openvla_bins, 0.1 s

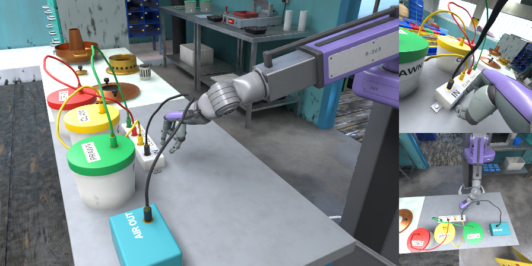R -91 34 917, -33 87 37, -66 -49 57, 11, tips 15 26 122, 15 69 123, 6 36 86, -8 31 78, -18 32 70. Base. Camera 521, 0 -88 -47

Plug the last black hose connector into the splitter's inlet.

139 124 130 134 124 123 30 128 128 128 128 128 128 128 128 128 128 128 128 128 128 128 128 128 128
